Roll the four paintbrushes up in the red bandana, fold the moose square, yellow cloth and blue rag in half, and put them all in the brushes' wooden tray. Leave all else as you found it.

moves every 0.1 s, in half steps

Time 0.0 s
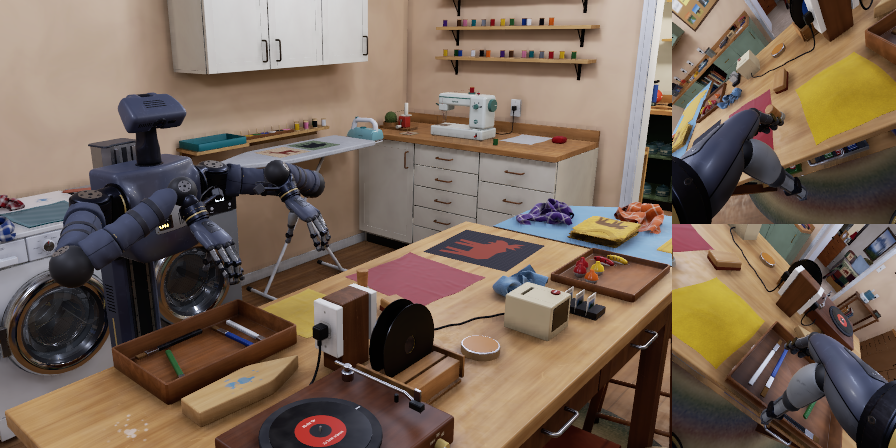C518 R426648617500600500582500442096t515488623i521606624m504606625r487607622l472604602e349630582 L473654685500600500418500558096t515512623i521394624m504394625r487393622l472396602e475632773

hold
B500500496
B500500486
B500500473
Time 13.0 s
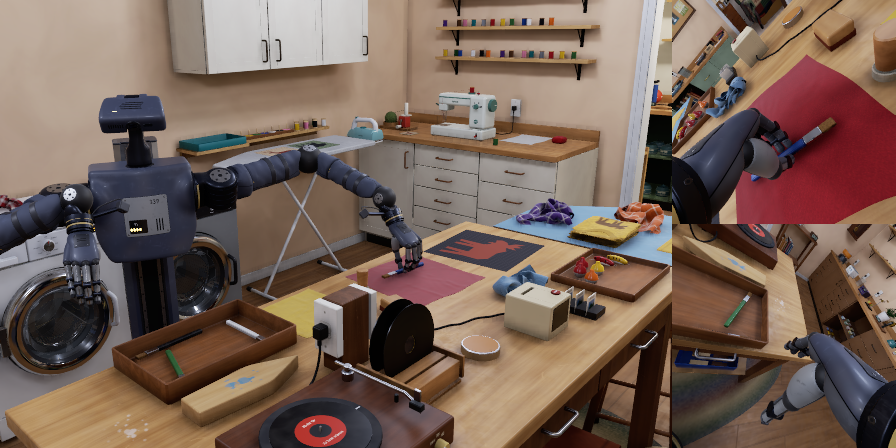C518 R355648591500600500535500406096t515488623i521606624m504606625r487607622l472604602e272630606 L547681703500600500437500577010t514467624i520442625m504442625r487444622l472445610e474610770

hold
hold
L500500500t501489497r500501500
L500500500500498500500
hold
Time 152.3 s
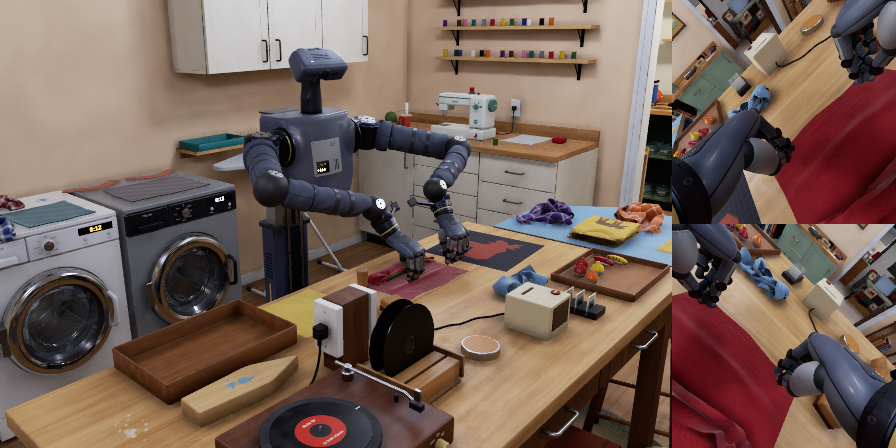C518 R550674670505600505587498451000t515543623i522552626m504549625r488551622l473553609e455603647 L581674700496600496449501586000t514458622i523451625m504451625r487449621l473447610e602609796

R500498504498502500500t500496501i500504501m500506502r499506501l499506501 L500498502500504500500t500504501i501494502m500496501r500495501l499496500
R500496506t499480502i501520502m499518502r499518501l498518502 L504498502500506500500t500516502i501483503m500490501r500488501l498488501
R501494510500504502500t500470502i501530501m499529502r500528501l499527501 L506498504500510500500t499526501i502473502m499479501r500478501l499481501
R501492514500506502500t500470499i499524499m500527499r501527499l500522500 L508496504502516498500t500523500i501479500m500478500r501483500l501480500
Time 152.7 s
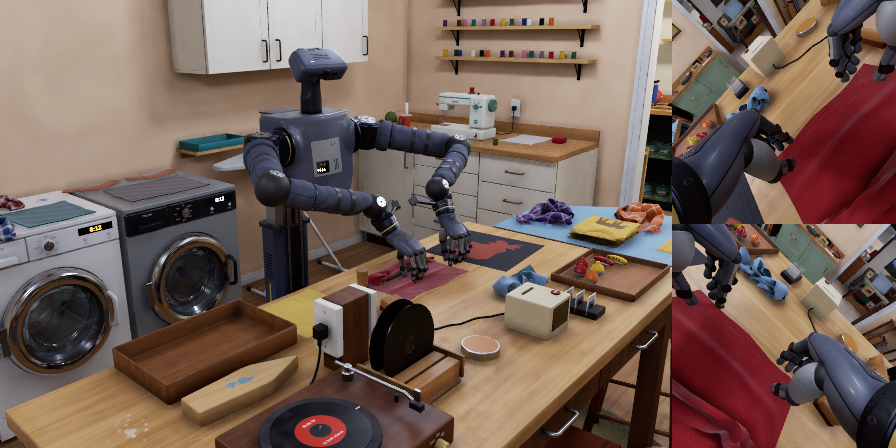C518 R550673671504600504586499449039t514520626i523576628m503572627r487573623l471575611e456603647 L582674701496600497454501589028t513476624i524432629m504435626r487432622l471432611e603608798

R501490520498506502500t500482499i499516498l500516498 L512494505502520498500t500513500i499485499r501491499l501487499e505480514
R499488520498506502500m501509499r500508498l502509498 L514494507502524498500i498494497r500494499l501493499e505474514
R499486524498508502500t500497500 L514494507502528498500t501501500i498497498
R498488530498508504500i499501500r500501500 L514494507502530498500t501499500i499500498
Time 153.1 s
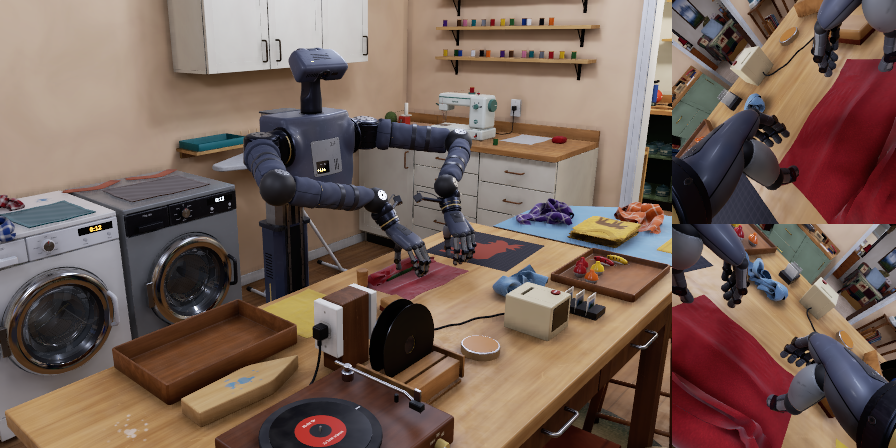C518 R550671675503600503584499445063t514508624i522586626m504585626r487585621l472587609e459603648 L584673702497600499470500595046t514485624i523422627m504424626r487424621l472422610e603603800

R500492532498508504500t501501500i499499500l500501500 L512496507502532498500
R500492532500508502500 L512498505500532498500i499501500
R498496532500508502500 L508498500500532498500i499500500
R496498534498508502500e528496508 L506498498500532498500t501499501i499501500
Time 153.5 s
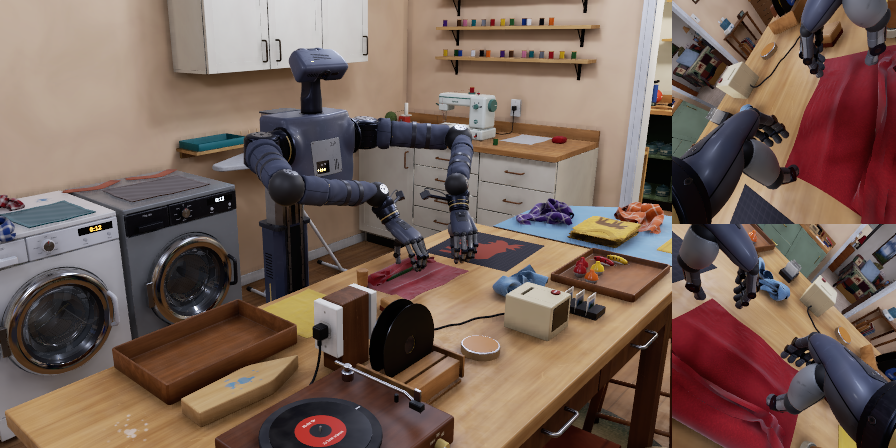C518 R549669683501600502579500439062t515508624i521585626m504585626r487586622l472588609e465603649 L587672703498600500497500600045t515484624i521423626m504424626r487423621l473421610e604600802

R494500536498508500500 L504500498500532498500
R496500540500508500500 L504498496500532500500
R494502544500508502500 L504498496500532500500
R494502542500508502500 L504500496500532498500
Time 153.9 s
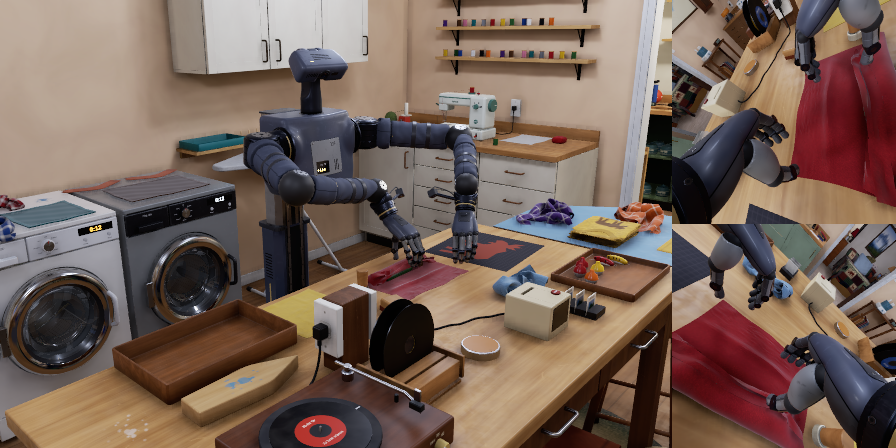C518 R548669691501600501576500435062t515508624i521585626m504585626r487586622l472588609e471604652 L588672702499600501518500598044t515483625i521424626m504424626r487423621l473421610e604600801

R494504544500506500500 L504500498500532498500
R492504544498506500500 L504500498500532498500e499508490
R492504540498506502500 L504500498498532500500
R494506538500504502500 L502500498498532500500
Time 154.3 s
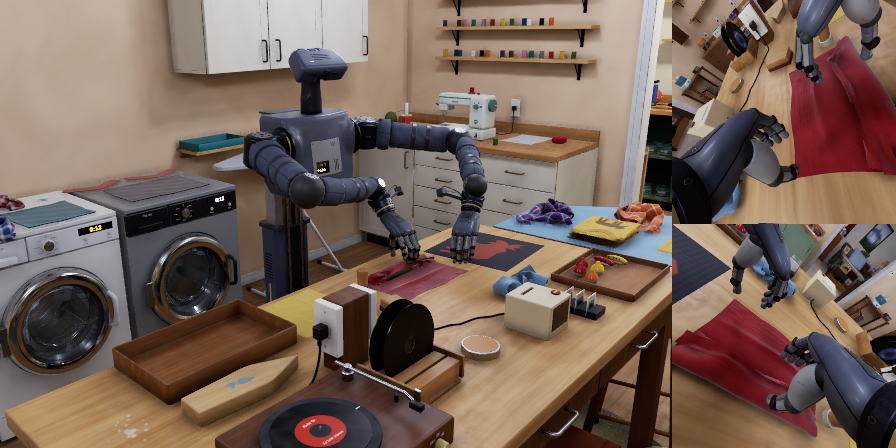C518 R546670701500600500572500431062t515508624i521585626m504585626r487586622l472588609e478607655 L589672702500600500544500590044t515483625i521424626m504424626r487423621l473421610e603602799

R494508534e523504513 L500500498500532500500
R494508528500502500500 L500500498500530500500
R495512520 L500504498500528500500
R495518516 L498506500500526500500
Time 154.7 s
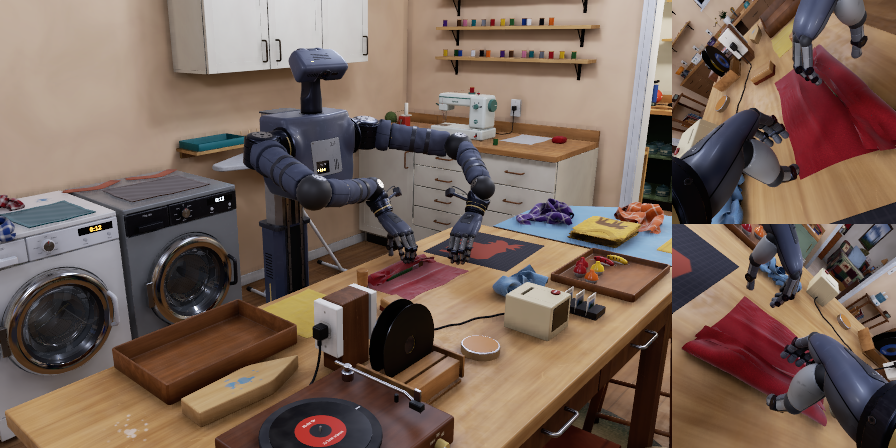C518 R545673707500600500571500430062t515508624i521585626m504585626r487586622l472588609e482609658 L589672701499600500564500577044t515483625i521424626m504424626r487423621l473421610e603606795

R497524510 L498506498500518500500
R498532506 L498508498500508498500
R498532504 L498506498500504498500
R498524502 L498504500
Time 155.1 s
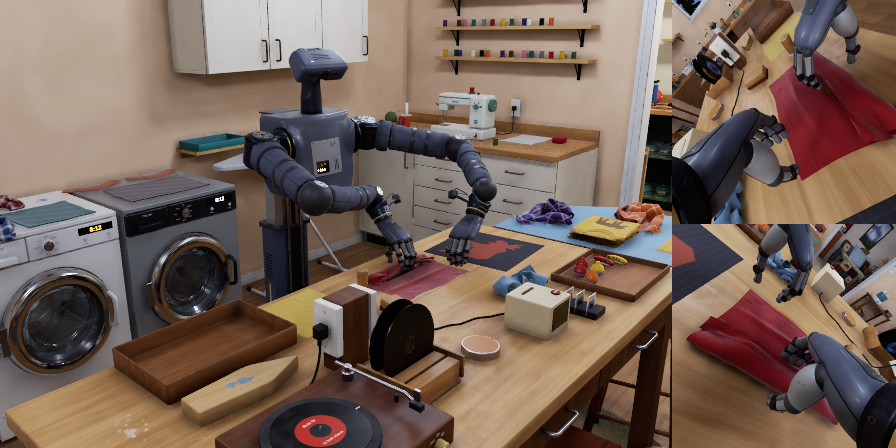C518 R545679708500600500571500430062t515508624i521585626m504585626r487586622l472588609e483614660 L589674701500600500569500573044t515483625i521424626m504424626r487423621l473421610e602607793

R498518500 L498504500
R500514500
R500508500
L500500500
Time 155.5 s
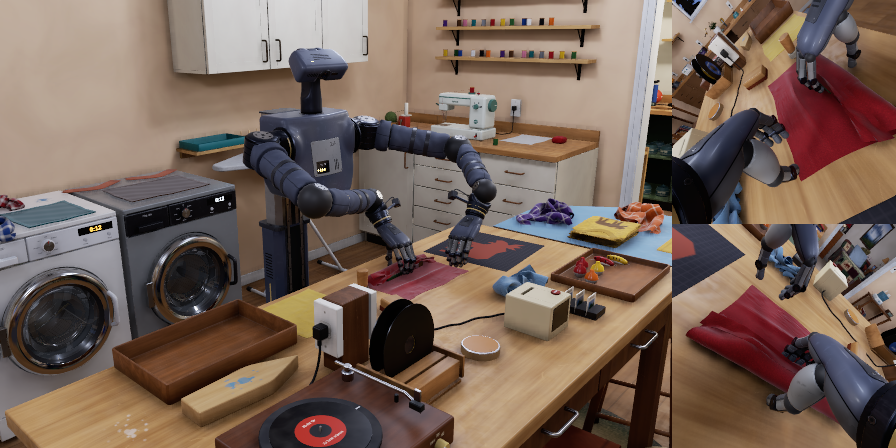C518 R545682708500600500571500430062t515508624i521585626m504585626r487586622l472588609e483616660 L588674701500600500569500573044t515483625i521424626m504424626r487423621l473421610e602608793

R500500500
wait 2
R498500502
R496500504
R494500508 L500500500
R491500510
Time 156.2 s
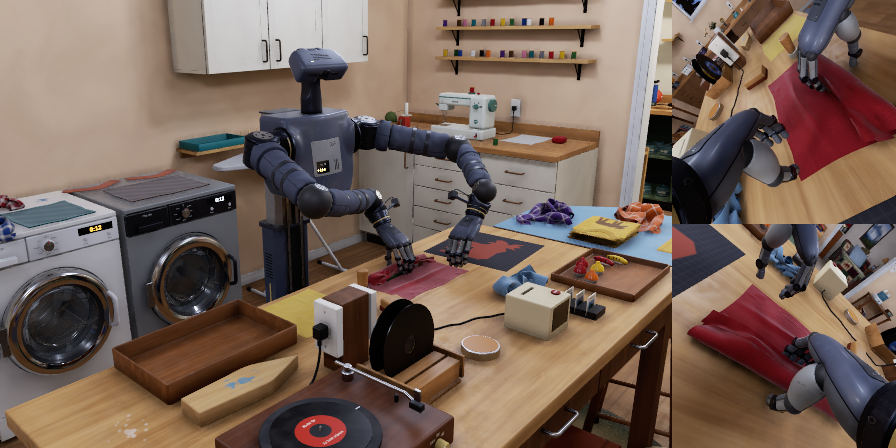C518 R544682709500600500571500430062t515508624i521585626m504586626r487586622l472588609e483616660 L589674701500600500569500573044t515483625i521424626m504424626r487423621l473421610e602608793

R489500509
R489500509e504496500
R489500509
R489498509
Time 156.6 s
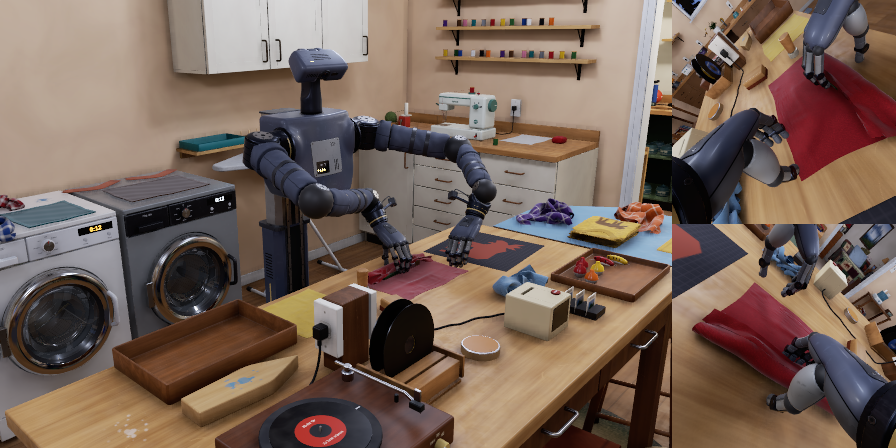C518 R542682711500600500571500430062t515508624i521585626m504586626r487586622l472588609e483616661 L588674701500600500569500573044t515483625i521424626m504424626r487423621l473421610e602608793

R489500509
R489500509
R489500509
R492500508
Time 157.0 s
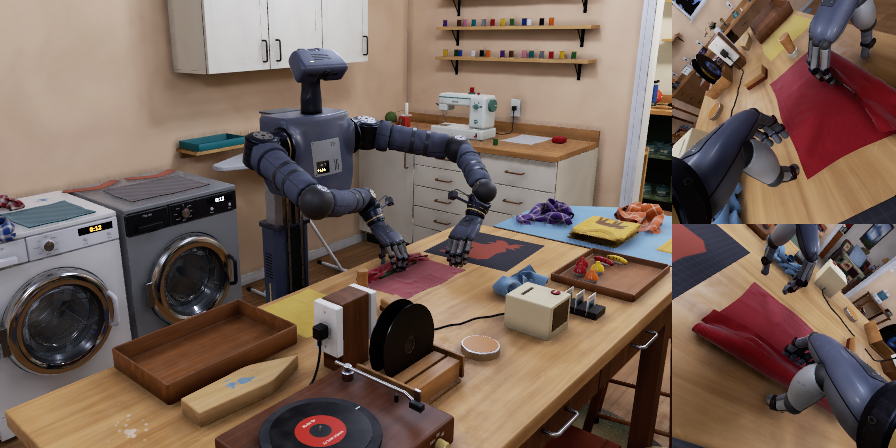C518 R540682713500600500571500430062t515508624i521585626m504586626r487586622l472588609e484617661 L588674701500600500569500573044t515483625i521424626m504424626r487423621l473421610e602608793

R494500506
R496500504
hold
hold
